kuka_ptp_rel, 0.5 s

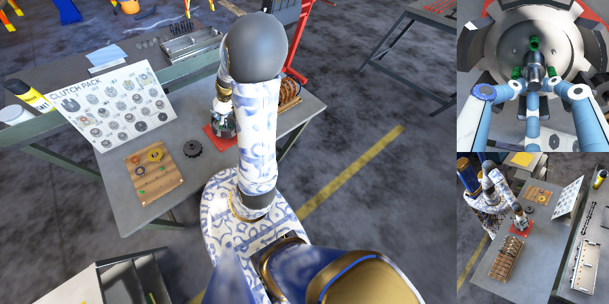R joints 9 18 -6 119 14 39 -123, 463 -71 91, 11 10 -99, -14 99 8, 12, tips 0 -14 146, 13 7 146, -12 6 146. Torso joints 533. Base. Camera -2 122 688, 42 -21 -88, -45 -89 0

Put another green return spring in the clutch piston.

PTP_REL {A1 -2.92, A2 -9.81, A3 0.18, A4 -4.59, A5 -4.89, A6 13.74, A7 8.18}
GRIP(14.3)
SET_thumb({thumb_x 0.0, thumb_y -1.2, thumb_z 0.2})
SET_middle({middle_x -1.0, middle_y 0.9, middle_z 0.5})
